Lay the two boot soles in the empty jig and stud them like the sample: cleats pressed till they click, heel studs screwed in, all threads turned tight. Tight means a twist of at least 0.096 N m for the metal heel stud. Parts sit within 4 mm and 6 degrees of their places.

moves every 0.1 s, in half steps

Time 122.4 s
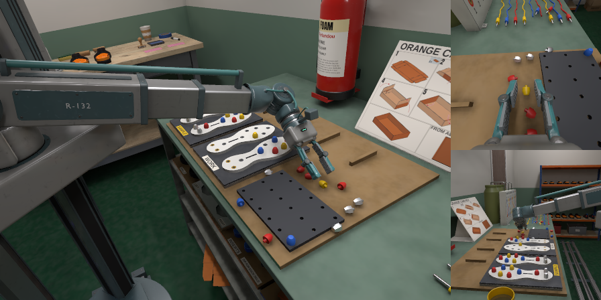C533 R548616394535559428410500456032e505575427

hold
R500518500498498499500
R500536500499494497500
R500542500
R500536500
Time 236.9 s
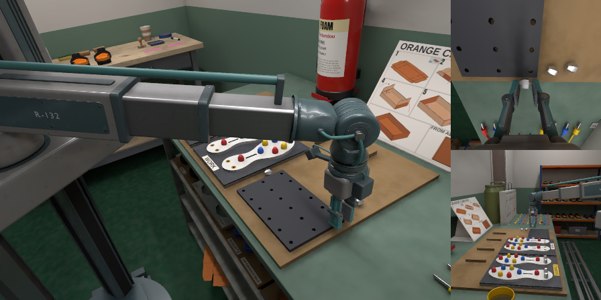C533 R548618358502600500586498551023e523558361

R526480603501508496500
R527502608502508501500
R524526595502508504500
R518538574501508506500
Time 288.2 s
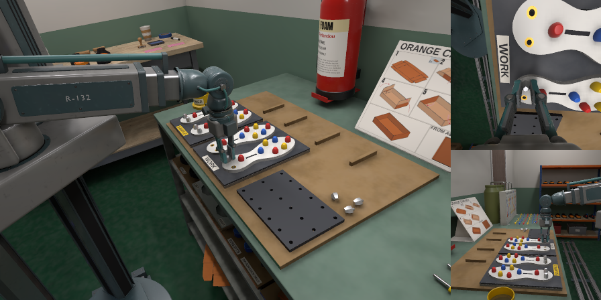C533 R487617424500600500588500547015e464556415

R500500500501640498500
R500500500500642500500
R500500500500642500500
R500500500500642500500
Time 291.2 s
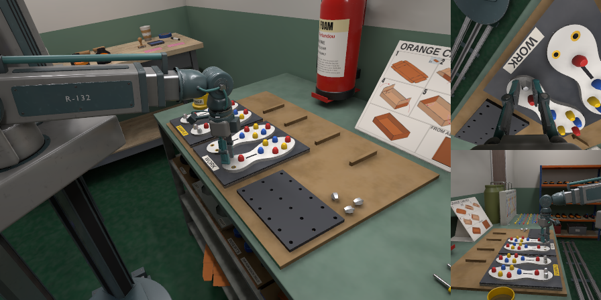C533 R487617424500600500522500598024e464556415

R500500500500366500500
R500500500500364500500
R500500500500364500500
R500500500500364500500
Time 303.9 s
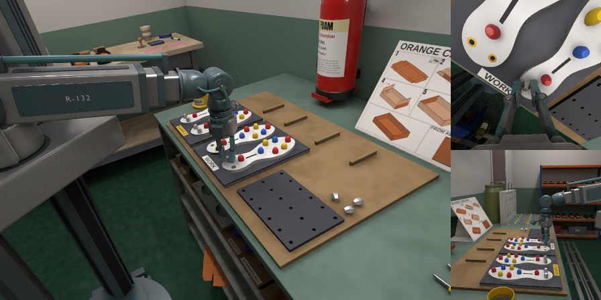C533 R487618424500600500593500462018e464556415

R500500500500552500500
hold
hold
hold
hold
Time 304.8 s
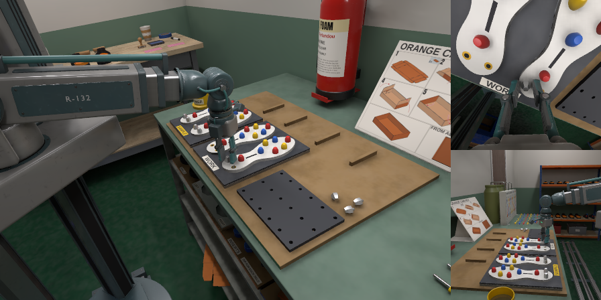C533 R487618424500600500586500449024e464556415

R500494500
R500486500
R500478500
R500474500
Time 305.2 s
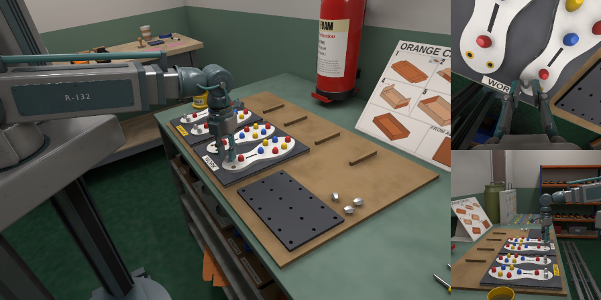C533 R487615424500600500586500449024e464554415

R507468493502502497500
R520464484507508490500
R536464471511514483500
R553470458517522478500
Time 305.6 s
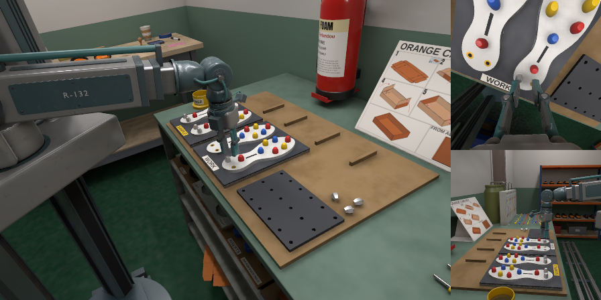C533 R491609421506600504583497444024e464550411

R566476447519526474508
R573482443520530473500
R575486439519530474500
R578490439519532474500
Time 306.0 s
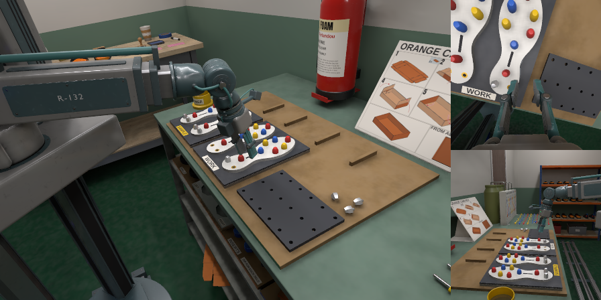C533 R503606411523596514571493430032e466548399

R580492435517532473500
R581494434517532473500
R583496432517532473500
R585498432517532473500
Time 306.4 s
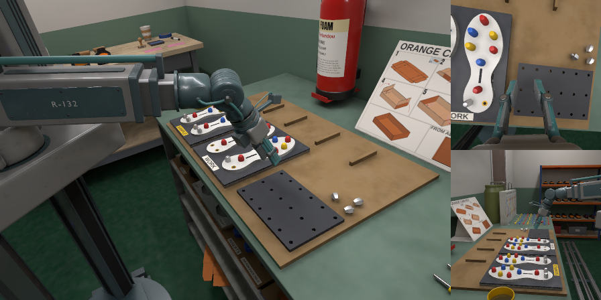C533 R516605401538591518558492419032e469550388

R586500430517532473500
R589502426516532472500
R590506425516532472500
R591510423516532472500
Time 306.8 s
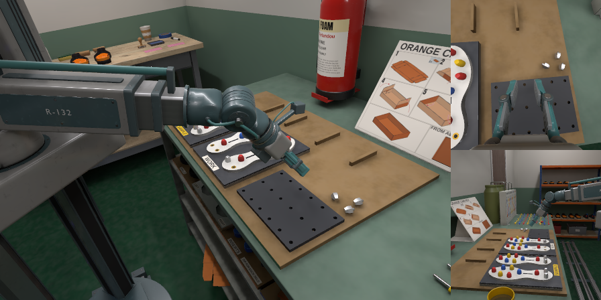C533 R533606387557580517538493408032e475555378

R594514423516532472500
R594520423515532474500
R589528426514532475500
R577536433511528479500
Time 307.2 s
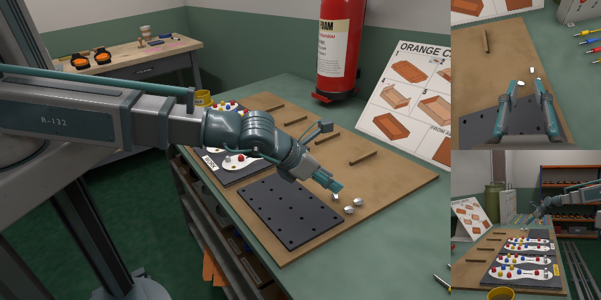C533 R549610374571569512519498402032e483563370

R558538452510520485500
R534536470504512493500
R517526485501506498500
R506516494
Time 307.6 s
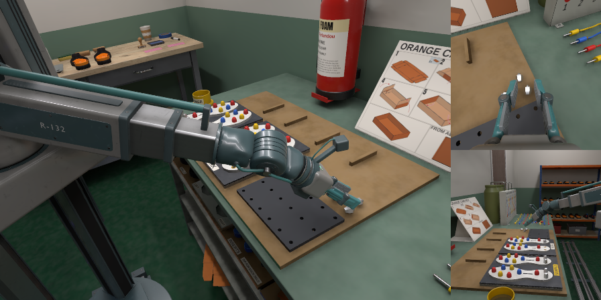C533 R555615369575565509512500401032e488571366

hold
hold
hold
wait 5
R498518499
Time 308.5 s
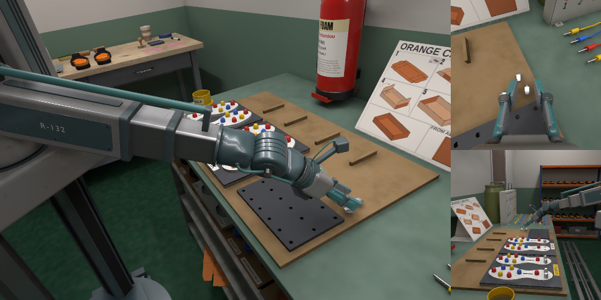C533 R555616369575565509511500401032e488571366

R499534497502500501500
R499540497
R501532498
R498524499
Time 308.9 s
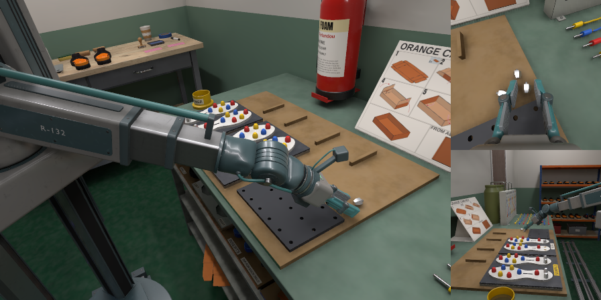C533 R555621368575566509511501401032e488576365

R500516500
hold
R500504500
hold
R500502500500500500468
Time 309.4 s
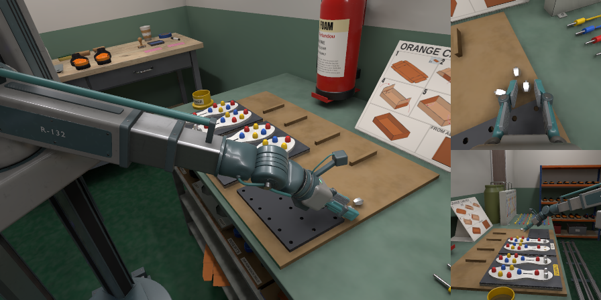C533 R555623368575565509511501401032e489578365

hold
hold
hold
hold
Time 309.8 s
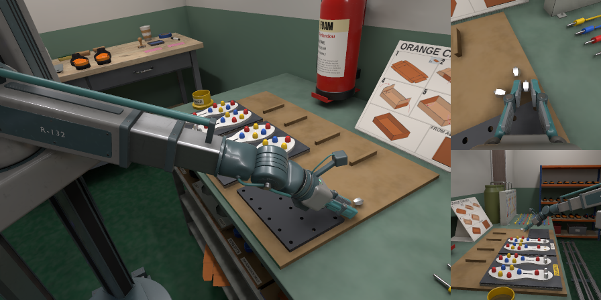C533 R555623368575565509511500401018e488578365

hold
hold
hold
R499496502
R498488503499498502500
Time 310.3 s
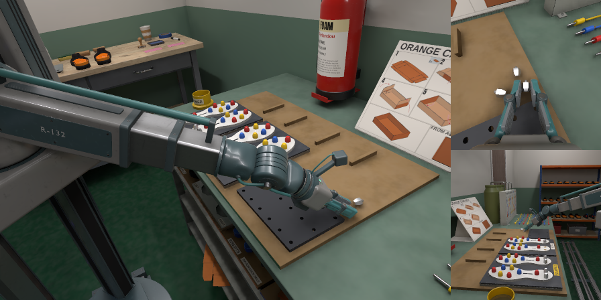C533 R555623368575566509511501401018e488578366

R489470510489490502500
R475454520476478504500
R449446538457460508500
R427450557442446515500
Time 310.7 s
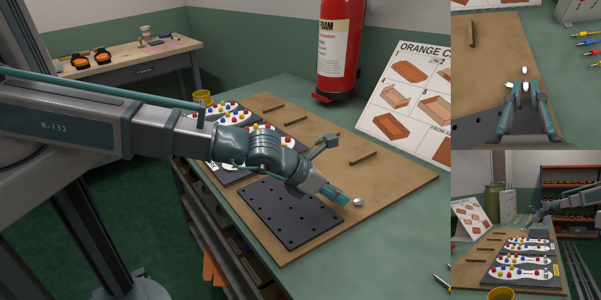C533 R549616373571569509527485405018e486571368

R410460568432436520500
R405472572430434523500
R404480571429432525500
R406486570430434526500
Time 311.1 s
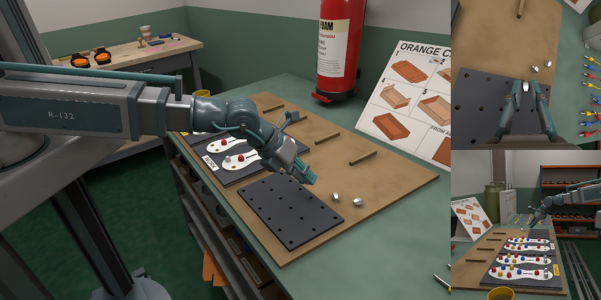C533 R533610385558581503563456436018e476560380

R406490570430434526500
R407494569432434527500
R407496569432434527500
R409498567432436527500
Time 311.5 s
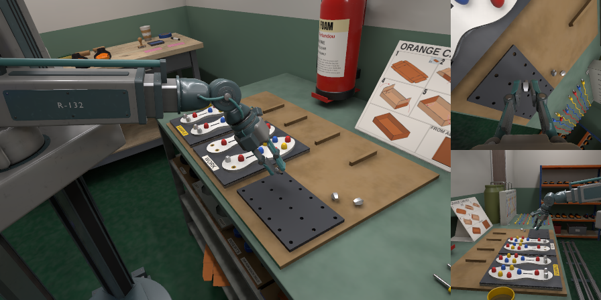C533 R517609397547588488587452486018e468555396

R411500566431436525500
R412502565431438525500
R415506564431440525500
R417510561430442526500
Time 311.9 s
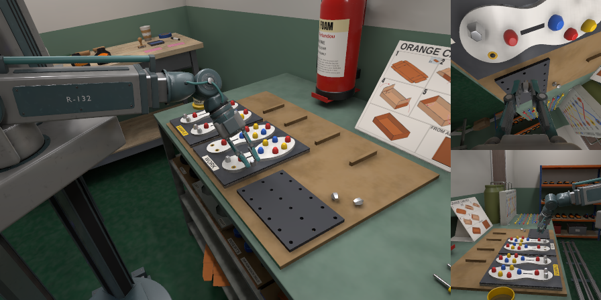C533 R502610408542585468588470536018e457556414

R424514558433446526500
R431518551440452523500
R449522538457466518500
R466522526476480511500
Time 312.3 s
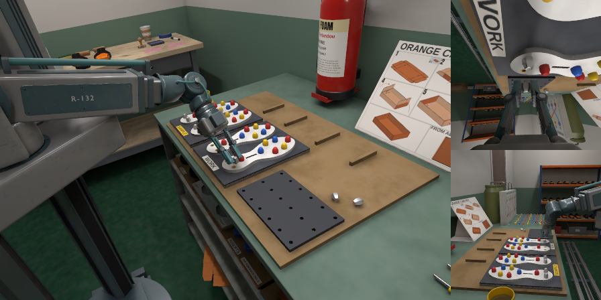C533 R491613416543576452577497564018e447562429

R484516513
hold
hold
R500500500500500500500
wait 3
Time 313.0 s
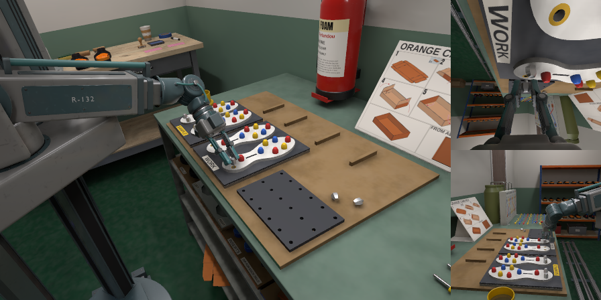C533 R489615418543576451575500566018e446564431

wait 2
R500506500
R502512501
R502516501
R502512501
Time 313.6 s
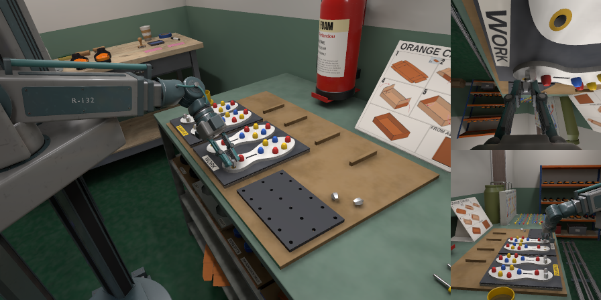C533 R489616418543576451575500566018e446565431

R499508502
R500506500
hold
hold
R500502500500500500510
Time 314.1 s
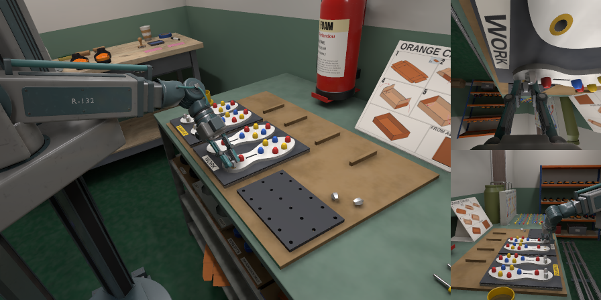C533 R489617418543576451575500566018e446566431

R500502500500500500505
hold
hold
R501502498503500502500
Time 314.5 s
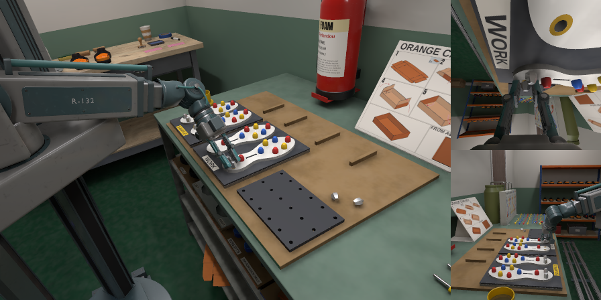C533 R489617418543576451575500566023e446566431

R501500498512500510500
R502496497523500520500
R503494495532500528500
R505492496535498530500
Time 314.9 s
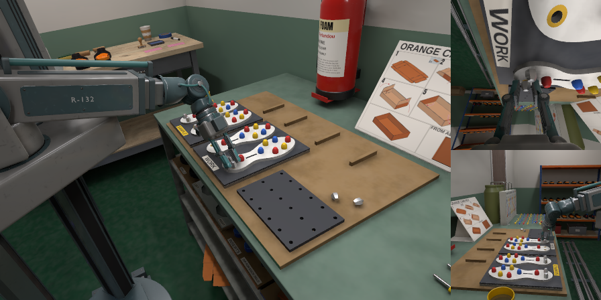C533 R490617417535585460575500566023e450562427

R505494496535498530500
R505498496535500530500
R505502496534500532500
R503504495536500533500
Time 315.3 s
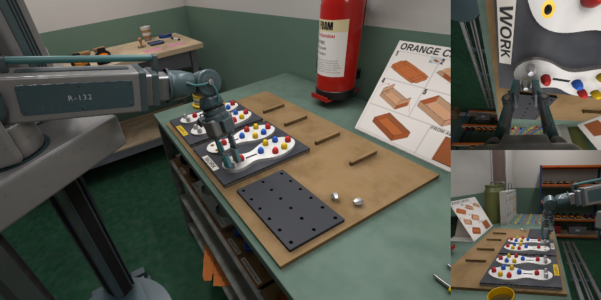C533 R490616417518596479575500566023e458556418

R505504496537500531500
R503504495534494529500
R503502495521458523500
R502502497510418514500
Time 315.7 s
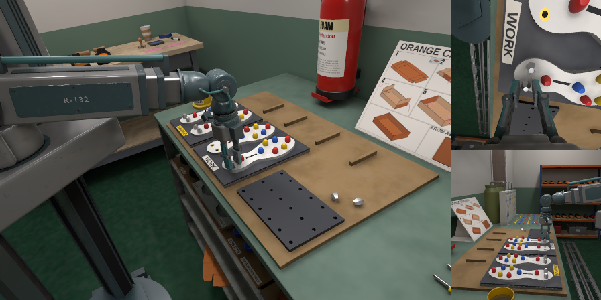C533 R491617416502600498571500571023e467555409

R500500500504390505500
R500500500500378500500
R500500500500374500500
R500500500500374500500
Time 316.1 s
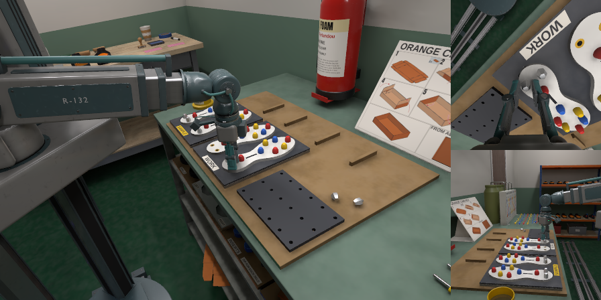C533 R491617416500600500510500599023e468555408

R500500500500374500500
R500500500500374500500
R500500500500374500500
R500500500500374500500
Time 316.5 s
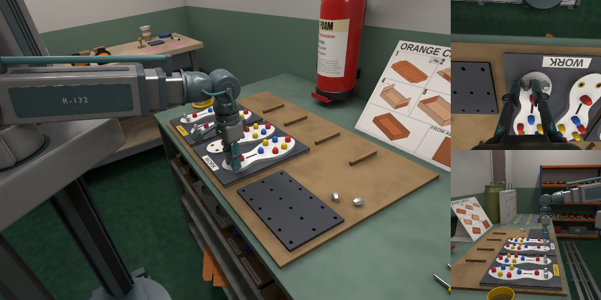C533 R491617416500600500440500580023e468555408

R500500500500374500500
R500500500500374500500
R500500500500374500500
R500500500500380500500
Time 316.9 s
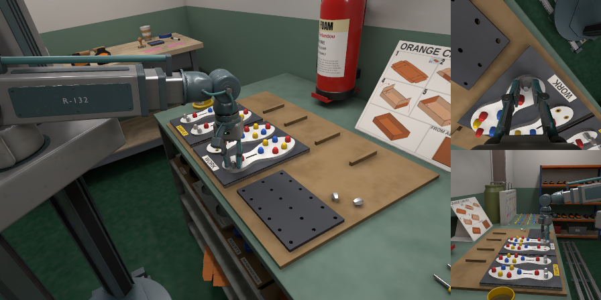C533 R491617416500600500402500518023e468555408

R500500500500416500500
R500500500500456500500
hold
hold
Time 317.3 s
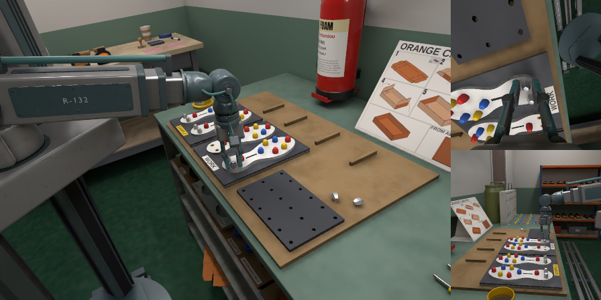C533 R491617416500600500402500481023e468555408

hold
R500500500500500500477
hold
hold
hold
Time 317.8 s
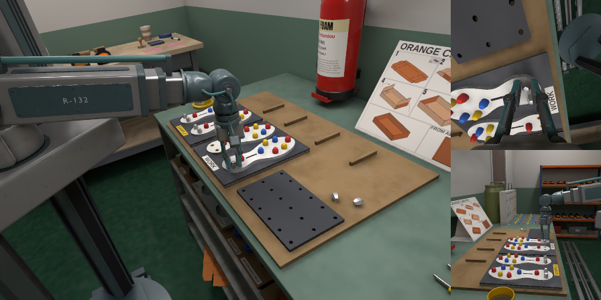C533 R491617416500600500402500480017e468555408

hold
hold
R500500500500502500500
R500502500500516500500
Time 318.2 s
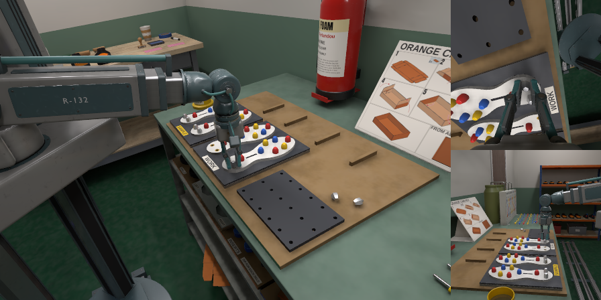C533 R491617416500600500402500481016e468555408

R500502500500536500500
R500502500500570500500
R500502500500600500500
R500502500500618500500
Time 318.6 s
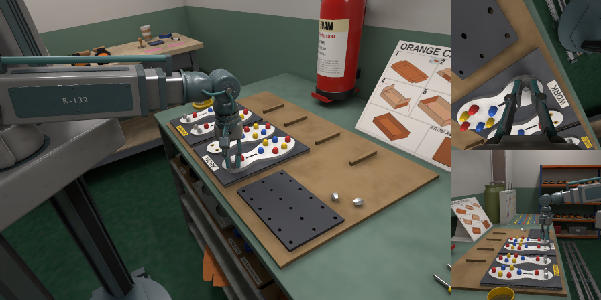C533 R491617416500600500401500515015e468555408

R500502500500626500500
R502502501500628500500
R502502501500630500500
R502502501500630500500
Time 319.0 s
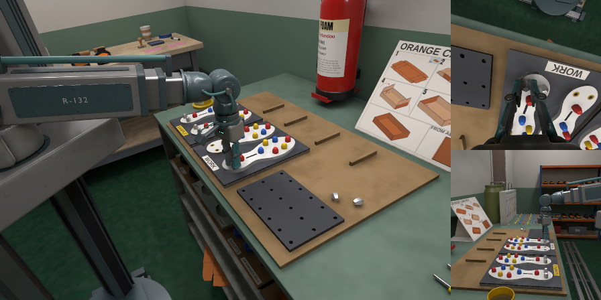C533 R491617416499600500438500578015e468555408

R502502501500628500500
R500502500498628499500
R500502500498628499500
R500502500500630500500
